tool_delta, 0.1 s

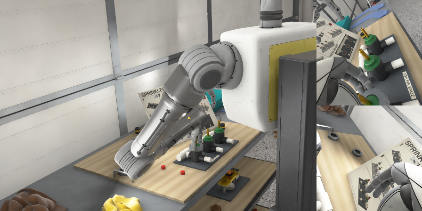R 176 540 1632, 0 100 0, -100 0 3, 76, tips 11 5 134, 26 97 136, 7 97 136, -11 43 71. L 117 648 1435, -2 100 0, -30 0 -95, 52, tips 13 -17 134, 26 -86 135, 6 -85 135, -11 -44 67. Base. Camera 741, -2 30 95, 100 7 0

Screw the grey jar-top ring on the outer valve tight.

R500500500500500500499t500501500i500499500m500501500r500500500 L500500500501502558485t501480496i499511498m500510498r500500497 B500500500
